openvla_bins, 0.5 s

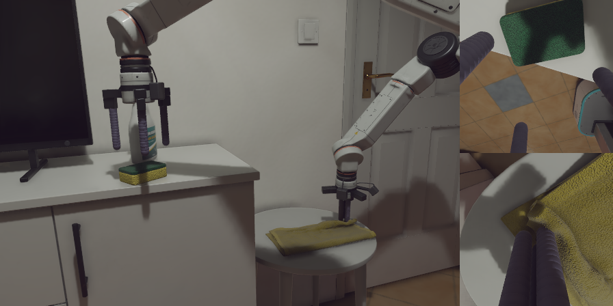R 402 227 1159, 9 93 36, 45 29 -85, 8. L -193 -17 733, 3 98 21, 66 -18 73, 110. Camera 1020, -3 -98 -21

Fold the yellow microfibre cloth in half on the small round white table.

125 129 145 128 128 128 0 128 128 128 128 128 128 242
